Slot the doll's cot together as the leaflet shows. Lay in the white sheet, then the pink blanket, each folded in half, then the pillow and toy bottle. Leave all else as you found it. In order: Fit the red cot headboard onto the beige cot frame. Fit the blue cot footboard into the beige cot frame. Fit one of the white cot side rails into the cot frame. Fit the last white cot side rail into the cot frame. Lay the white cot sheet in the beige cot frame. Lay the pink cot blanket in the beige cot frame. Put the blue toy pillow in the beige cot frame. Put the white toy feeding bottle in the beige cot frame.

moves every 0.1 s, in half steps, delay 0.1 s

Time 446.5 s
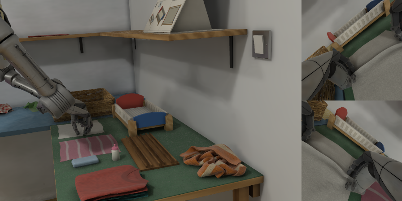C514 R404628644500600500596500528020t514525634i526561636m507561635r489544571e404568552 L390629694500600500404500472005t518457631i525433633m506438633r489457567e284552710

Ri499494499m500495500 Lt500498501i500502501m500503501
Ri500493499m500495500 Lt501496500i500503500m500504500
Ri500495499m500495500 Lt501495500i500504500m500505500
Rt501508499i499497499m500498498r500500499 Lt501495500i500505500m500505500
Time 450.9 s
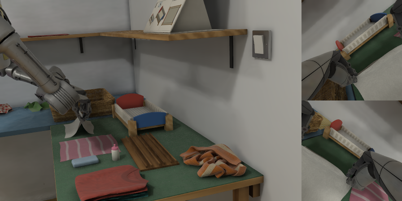C514 R408609645506600502596493528000t516537634i525550634m505549634r489547560e409565552 L394609695506600502404506472000t517461635i526449635m509447636r489453561e285546716

R562418504506500479500t501515495e543466507 L559418504507500478500t503478492
R570418498506500482500t501515495e547462499 L567418498506500482500t503478492
R576420493504498489500t501515495e550458488 L573420492505498488500t503478492
R580424486502498493500t501515495e551454480 L579422484502498493500t503478492
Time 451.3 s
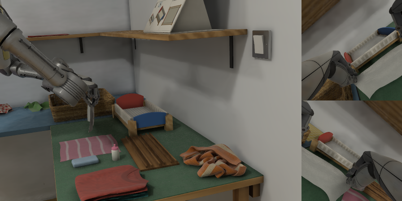C514 R420594646518598506594481528000t516537634i525550634m505549634r489547560e418558553 L405595696518598505406519473000t517461635i526449635m509447636r489453561e290546718

R585428482500498494500t501515495e551452474 L581424480502496496500t503478492
R586428481502498496500t501515495e550452472 L582424479502496496500t503478492
R588434485500498497500t501515495e546452473 L583432483t503478492
R588452498500498500500t501515495e540454482 L585452495498498501500t503478492
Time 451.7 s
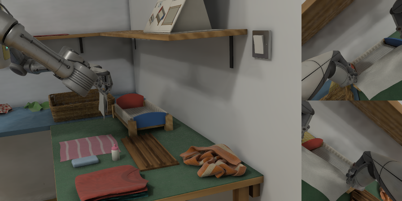C514 R440578643522597507593477529000t516537634i525550634m505549634r489547560e428548548 L425577692522597507407524470000t517461635i526449635m509447636r489453561e309547721

R587472509498498504500t501515495e532460494 L586474508498498504500t503478492
R587492517498498507500t501515495e524468503 L584494517498500507500t503478492
R583504523498500510500t501515495e518472511 L581502523497500508500t503478492
R582508524498500510500t501515495e514472519 L579506524497500508500t503478492
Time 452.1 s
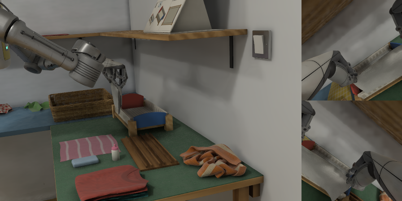C514 R458573645518598505593481531000t516537634i525550634m505549634r489547560e435540546 L442573695518598506407519470000t517461635i526449635m509447636r489453561e328546722

R567506519499500508500t501515495e511476519 L565506520498500507500t503478492
R538502510t501515495 L536502511t503478492
Rt501515495 Lt503478492
Rt501515495 L496496498500500500500t503478492
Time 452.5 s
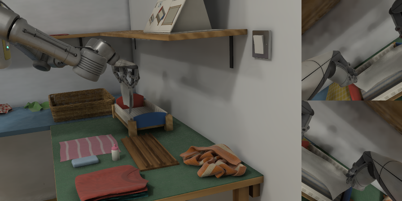C514 R470575649513599504594486531000t516537634i525550634m505549634r489547560e437535549 L454575698514599504406514469000t517461635i526449635m509447636r489453561e340543721

Rt501515495 Lt503478492
Rt501515495 Lt503478492
Rt501515495 Lt503478492
Rt501515495 Lt503478492
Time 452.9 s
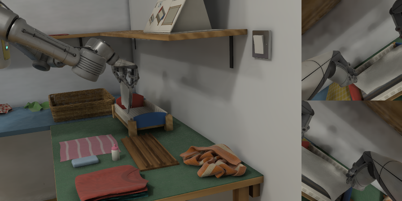C514 R469575649514599505594486531000t516537634i525550634m505549634r489547560e437536549 L453575698513599504406514469000t517461635i526449635m509447636r489453561e340543721

Rt501515495 Lt503478492
Rt501515495 Lt503478492
Rt501515495 Lt503478492
Rt501515495 Lt503478492
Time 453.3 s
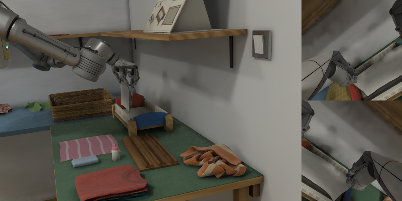C514 R469575649514599505594486531000t516537634i525550634m505549634r489547560e437536549 L453575698513599504406514469000t517461635i526449635m509447636r489453561e340543721

Rt501515495 Lt503478492
Rt501515495 Lt503478492
Rt501515495 Lt503478492
Rt501515495 Lt503478492
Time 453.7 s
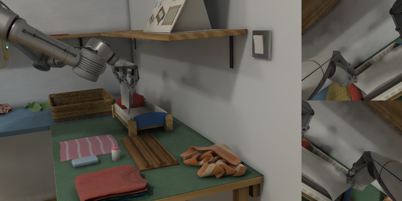C514 R469575649514599505594486531000t516537634i525550634m505549634r489547560e437536549 L453575699513599504406514469000t517461635i526449635m509447636r489453561e340543721

Rt501515495 Lt503478492
Rt501515495 Lt503478492
Rt501515495 Lt503478492
Rt501515495 Lt503478492
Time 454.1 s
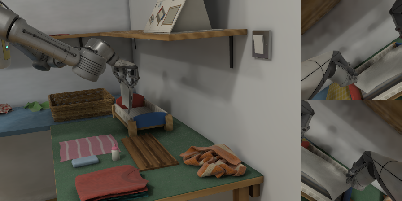C514 R469575649514599505594486531000t516537634i525550634m505549634r489547560e437536549 L453575699513599504406514469000t517461635i526449635m509447636r489453561e340543721

Rt501515495 Lt503478492
Rt501515495 Lt503478492
Rt501515495 Lt503478492
Rt501515495 Lt503478492
